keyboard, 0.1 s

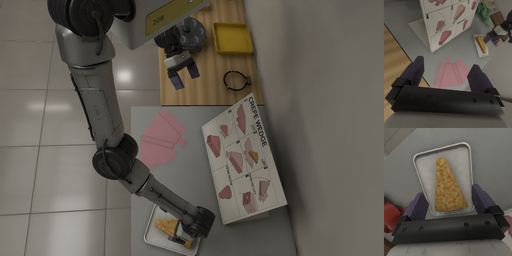R 109 1105 165, -29 95 9, 29 -1 96, 94. L 116 946 665, 50 59 -64, -60 -29 -74, 94. Base. Camera 1190, 13 89 44, 99 -14 0

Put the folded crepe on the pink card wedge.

R> a1 r1 s2
